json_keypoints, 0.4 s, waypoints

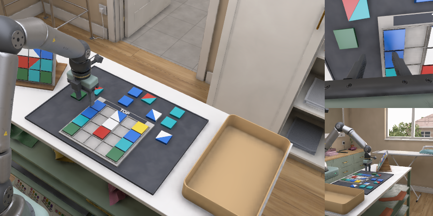R 541 139 917, 0 0 -100, 0 -100 0, 54. Base. Camera -135 -557 1818, 63 33 -70, 53 -85 7
{"arm": {"points": [541.1, 139.8, 1037.0, 541.4, 176.5, 916.9, 541.1, 102.3, 917.1]}, "base": [0.0, 0.0, 0.000]}

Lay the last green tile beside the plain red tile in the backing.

{"arm": {"points": [579.7, 212.9, 1020.1, 580.3, 250.4, 900.2, 580.0, 176.3, 899.9]}, "base": [0.0, 0.2, 0.000]}
